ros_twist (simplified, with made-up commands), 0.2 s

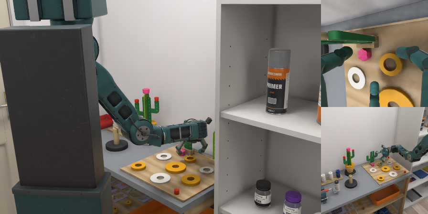R 537 -297 73, 55 14 -82, -80 -20 -57, 83, tips 0 -50 153, 43 25 153, -43 25 153. Base. Camera -955 -389 724, 94 14 -30, 13 -99 -3

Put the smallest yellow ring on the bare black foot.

twist: {linear: {x: -0.001, y: 0.001, z: -0.069}, angular: {x: 0.00, y: 0.00, z: 0.00}}
gripper: {position: 0.083}
thumb: {thumb_x: 0.000, thumb_y: 0.000, thumb_z: 0.000}
index: {index_x: 0.000, index_y: 0.000, index_z: 0.000}
middle: {middle_x: 0.000, middle_y: 0.000, middle_z: 0.000}
cmd_vel: {linear: {x: 0.000, y: 0.000}, angular: {z: 0.00}}
